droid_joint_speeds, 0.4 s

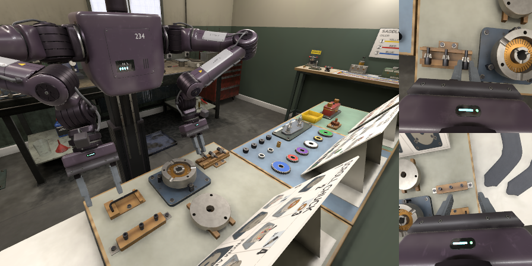R joints 104 67 -119 130 -61 -31 -30, 450 -249 1003, 47 -3 -88, -7 -100 0, 60. L joints 90 36 -124 132 -65 -49 2, 365 136 924, 46 1 -89, 1 -100 0, 15. Torso joints 816. Base. Camera 859 -283 1375, -67 55 -49, 63 77 1

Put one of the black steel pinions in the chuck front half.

[0.03, 0.01, 0.02, 0.01, -0.04, 0.02, 0.02, 0.45, 0.47, -0.88, 0.13, 0.03, -0.41, 0.61, 1.07, 1.00, -0.011, 0.000, 0.000, 0.000]
